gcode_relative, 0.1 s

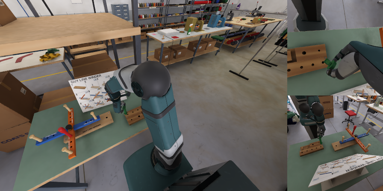R 467 91 159, 41 -44 -80, -54 59 -60, 15, tips 15 25 124, 15 66 125, 7 45 63. Base. Head -25 47. Camera 12 139 753, 62 -29 -73, -43 -90 0

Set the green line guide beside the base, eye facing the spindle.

G91 G1 X4.7 Y11.5 Z0.5 A0.0 B0.0 C4.2 S0.0
